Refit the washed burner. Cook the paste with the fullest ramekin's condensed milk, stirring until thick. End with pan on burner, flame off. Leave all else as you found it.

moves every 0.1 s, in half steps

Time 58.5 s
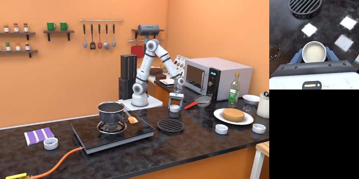C519 R579687655478579443407501537075e539570719

hold
R500500500500500500504
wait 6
R502502499
hold
hold
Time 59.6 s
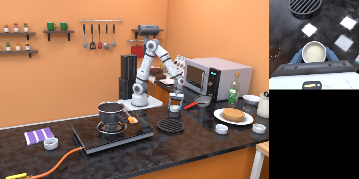C519 R579687655478579443407501537075e539570719

R502480499
R500456497
R498436497500502500500
R497424492500504500500
R493420470500508500500
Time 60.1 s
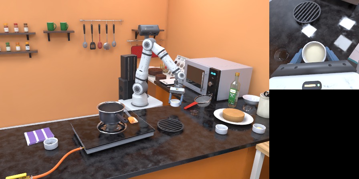C519 R579672653477579443408501539075e531568723

R486424443500514500500
R479440418498522501500
R470456403498526501500
R462466398498526501500
R454468400497524500500
